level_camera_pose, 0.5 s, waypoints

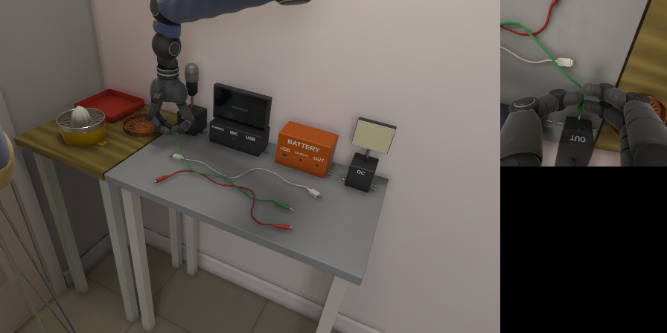R -200 557 967, 0 100 0, -96 0 27, 0, tips 0 -14 158, 15 6 161, -15 10 160. Base. Camera 1415, 5 57 82, 100 -8 0
R450639492500600500404500527000t500500500i500500500m500500500 B500500500

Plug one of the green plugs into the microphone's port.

R450644499500600500407500537001t500502499i500498499m500497499
